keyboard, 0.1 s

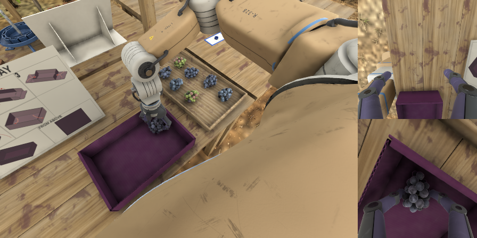R -87 554 298, 0 100 0, 95 0 -32, 50, tips 0 -34 146, 0 32 147. L -428 394 -60, 0 100 0, -66 0 75, 111, tips 0 64 146, 0 -63 147. Base. Head -40 59. Camera 585, 0 86 51, 100 0 0

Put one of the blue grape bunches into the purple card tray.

R> r11 w1 z4 thumb 0 -3 0 index 0 3 0
